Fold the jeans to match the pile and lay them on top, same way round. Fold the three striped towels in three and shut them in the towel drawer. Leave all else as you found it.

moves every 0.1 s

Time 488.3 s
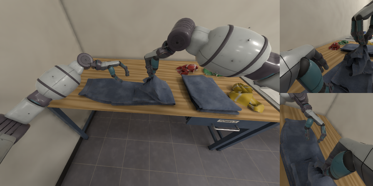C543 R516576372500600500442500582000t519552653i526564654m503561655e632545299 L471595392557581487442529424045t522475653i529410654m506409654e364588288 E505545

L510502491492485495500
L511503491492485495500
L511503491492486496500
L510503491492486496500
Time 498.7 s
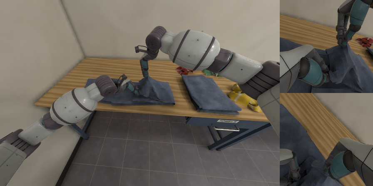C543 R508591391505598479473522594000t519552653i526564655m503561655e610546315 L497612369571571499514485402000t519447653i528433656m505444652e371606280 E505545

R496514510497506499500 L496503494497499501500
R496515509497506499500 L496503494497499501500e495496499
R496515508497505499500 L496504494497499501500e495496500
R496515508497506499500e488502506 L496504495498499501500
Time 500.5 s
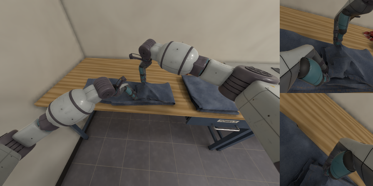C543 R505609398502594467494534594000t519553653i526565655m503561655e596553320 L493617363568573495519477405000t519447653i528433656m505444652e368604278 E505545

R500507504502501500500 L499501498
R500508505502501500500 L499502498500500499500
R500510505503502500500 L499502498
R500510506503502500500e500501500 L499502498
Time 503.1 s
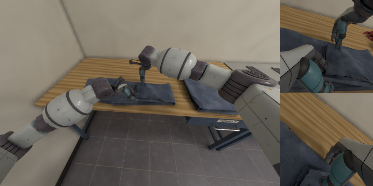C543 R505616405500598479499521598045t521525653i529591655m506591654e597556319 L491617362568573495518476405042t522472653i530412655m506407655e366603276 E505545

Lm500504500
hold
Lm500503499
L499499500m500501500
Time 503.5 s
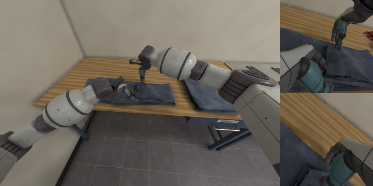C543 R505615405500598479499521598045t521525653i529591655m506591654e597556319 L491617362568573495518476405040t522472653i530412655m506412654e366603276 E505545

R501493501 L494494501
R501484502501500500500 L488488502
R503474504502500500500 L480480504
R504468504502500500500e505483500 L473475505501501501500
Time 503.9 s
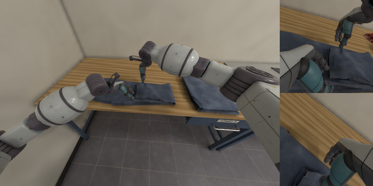C543 R506608406500598481499519598045t521525653i529591655m506591654e598554319 L484610363568573495518476405040t522472653i530412655m506412655e363600276 E505545

R507470503502500500500e507483499 L470478507502504502500
R508478501502498500500e511489496 L470485509504509502500
R511484500502497501500e513494495 L471491510505513502500
R513486499503496501500e515494494 L472491511507515503500
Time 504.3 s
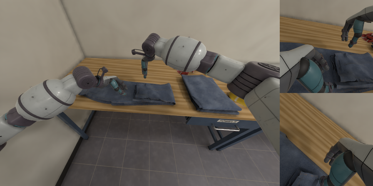C543 R509599406500599485496515599045t521525653i529591655m506591654e602548318 L472604367564576490505483402040t522472653i530412654m506412655e354590272 E505545

R516486499503496500500 L473491512507516503500
R517486497502496500500 L473492512507516503500
R519486497502497500500 L473493512507516503500
R520488497502496501500 L473494513507516503500
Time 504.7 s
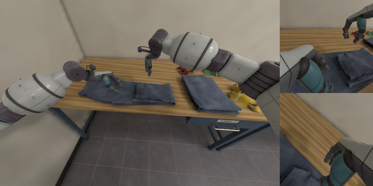C543 R516593406501599488491512599045t521525653i529591655m506591654e609546315 L461602371558580485485492401040t522472653i530412655m506412655e349582270 E505545

R523489497502496501500 L474494514507516504500
R524490496502496500500 L474494514507516504500
R524491496503496500500 L475495513507516503500
R524491496503496501500e522497485 L475496513506516503500
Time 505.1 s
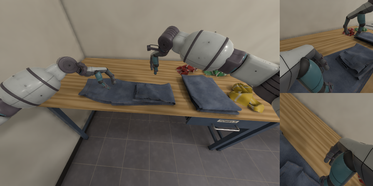C543 R527589404501600493484507598045t521525653i529591655m506591654e618546309 L448599377549585480460502408040t522472653i530412654m506412655e348579271 E505545

R525493495502496501500e522495485 L475496513506516504500
R525493496502496500500 L475496514507516504500
R526496495502497500500 L474498513507516504500
R525495495502497501500 L474497514507516503500e506496512
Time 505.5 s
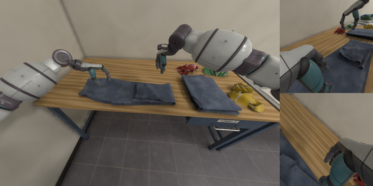C543 R538586402501600497479503598045t521525653i529591655m506591654e627544303 L437598382539590479440508421040t522472653i530412655m506412655e350579275 E505545

R525497495502496501500 L475498513507516504500
R524497496502496500500 L475498512507516504500
R524499495502496500500 L474500511506516504500
R522500495501495501500 L473500512506516504500
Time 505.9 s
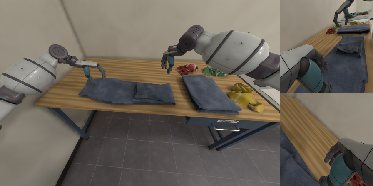C543 R548585401500600500473500596045t521525653i529591655m506591654e635545296 L426598388530593480422512438040t522472653i530412654m506412655e353578281 E505545

R522500496500495501500 L473502512507516504500
R523500496500495500500e513499486 L473504511507516504500
R522500495500494500500e513497486 L474506511507516504500
R522500495500494500500e513499485 L474507511507516504500
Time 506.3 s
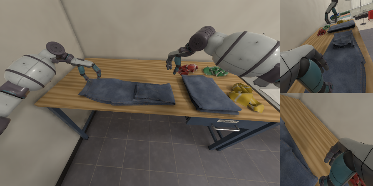C543 R557585399500600500465500594045t521525653i529591655m506591654e641545289 L414600393521597485410513460040t522472653i530412654m506412655e357577287 E505545

R523500495500494500500e512500486 L474510510507516505500
R523500494500495500500e511499487 L473511510507516505500
R523500494500495500500e511499486 L473512510507516505500
R522499494500494500500 L473513510507515504500
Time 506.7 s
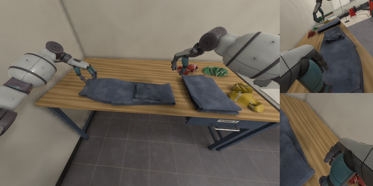C543 R567585396500600501457500590045t521525653i529591655m506591654e646545283 L402604397513599492402511483040t522472653i530412654m506412655e361576292 E505545

R523500494499494500500 L473515510507515504500
R523501493499494500500 L473516510506516505500
R520501495500495500500 L477513509505513505500
R515500496500497501500 L483510506504510504500
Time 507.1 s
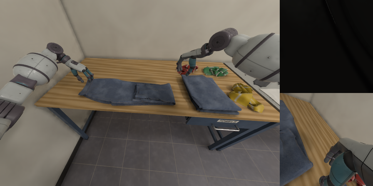C543 R576585394500600500450500587045t521525653i529591655m506591654e650546277 L391610401507600498400507504040t522472653i530412654m506412655e365573298 E505545

R508500498 L490506503503506503500
R503499499500499500500 L496502501
L499500501
hold
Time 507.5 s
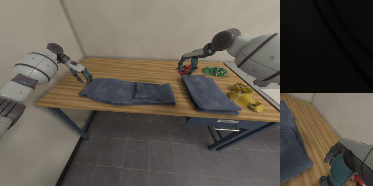C543 R577585393500600500449500586045t521525653i529591655m506591654e651546276 L390611402505600500400505508040t522472653i530412654m506412655e366573300 E505545

Lt500501500i500499500m500499500
L501501500t500504500i500495500m500495500
L501503500t500508500i500492500m500492500
L501506499t500510500i500490500m500490500
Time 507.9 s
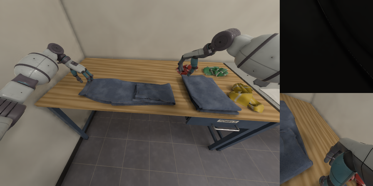C543 R577585393500600500449500586045t521525653i529591655m506591654e651546276 L390612402505600500400505508048t522476653i530408655m506407655e366573300 E505545

L502507499t500511500i500489500m500489500
L502508499t500511500i500490500m500490500
L503508500t500507500
L503509500
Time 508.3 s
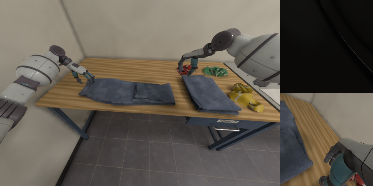C543 R577585393500600500449500586045t521525653i529591655m506591654e651546276 L391616401505600500400505508074t521489653i530395655m506395655e366574299 E505545

L503508499500499500500
L502508499
L502507499
L503508499
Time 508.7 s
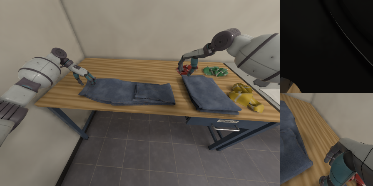C543 R577585393500600500449500586045t521525653i529591655m506591654e651546276 L392619401505600500400505507074t521489653i530395655m506394655e366576298 E505545

L503508499
L502507500499500500500
L501505500
hold
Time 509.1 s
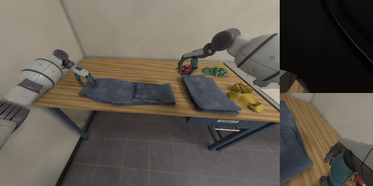C543 R577585393500600500449500586045t521525653i529591655m506591654e651546276 L393621401505600499400505507075t521489653i530395655m506394655e367577298 E505545

hold
L500500500
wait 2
L500502500
L500503500
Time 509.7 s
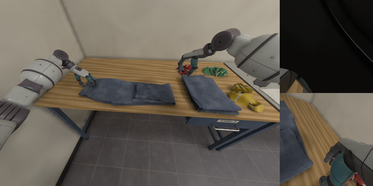C543 R577585393500600500449500586045t521525653i529591655m506591654e651546276 L393622401505600499400505507074t521489653i530395655m506394655e367578298 E505545

L500504500
L500504500
L500505500
L500505500
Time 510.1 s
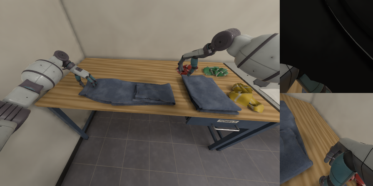C543 R577585394500600500449500586045t521525653i529591655m506591654e651546276 L393623401505600499400505507075t521489653i530395655m506394655e367578298 E505545

hold
Li500499500
Lm500499500
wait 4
Lt500497500i500503500m500503500
Lt500495500i500505500m500505500
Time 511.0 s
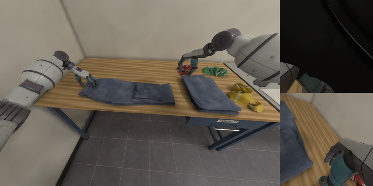C543 R577585394500600500449500586045t521525653i529591655m506591654e651546276 L393623401505600500400505507074t521490653i530395655m506395654e367578298 E505545

L501505500i500505500
L502505500i500505500m500505500
L503505500t500495500i500505500m500505500
Li500505500m500505500
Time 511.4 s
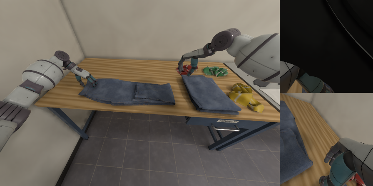C543 R577585394500600500449500586045t521525653i529591655m506591654e651546276 L393623401505600500400505507069t521489653i530399655m506399654e367578298 E505545

L502505500t500495500i500505500m500505500
L502505500t500494500i500505500m500505500
L502505500i500505500m500505500
L502505500i500505500m500505500
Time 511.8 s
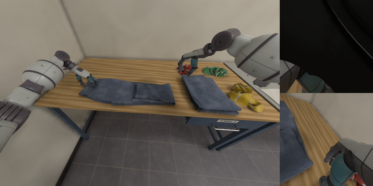C543 R577585394500600500449500586045t521525653i529591655m506591654e651546276 L394623401505600500400505507063t521487653i530404655m506404654e367579298 E505545

L502505500t500494500i500505500m500505500
L502505500i500505500m500505500
L502505500t500494500i500506500m500505500
L502505500t500494500i500506500m500505500
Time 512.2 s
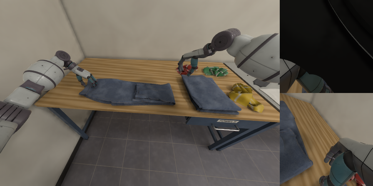C543 R577585394500600500449500586045t521525653i529591655m506591654e651546276 L395623401505600500400505507057t521485653i530407655m506408654e367579298 E505545

L502505500i500506500m500505500
L502505500t500494500i500507500m500505500
L502506500t500494500i500507500m500505500
L502506500t500494500i500507499m500505500
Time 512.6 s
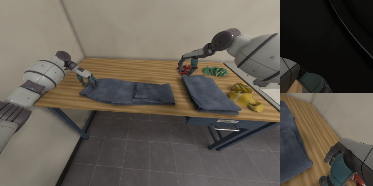C543 R577585394500600500449500586045t521525653i529591655m506591654e651546276 L396623401505600500400505507049t521482653i530413655m506413655e367579298 E505545

Lt500494500i500508499m500505500
L501506500t500493500i500503499m500505500
L502505500m500505500
L502506500t501493500m500506500
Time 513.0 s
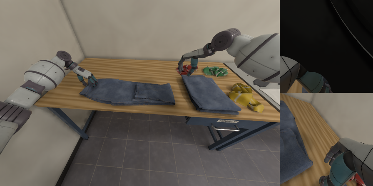C543 R577585394500600500449500586045t521525653i529591655m506591654e651546276 L397623401505600500400505507042t521478654i530416654m506417655e367579298 E505545

Lt501492500m500506500
L502506500m500501499
L502506500t500492499i500499500m500500499
L502505500t500492499
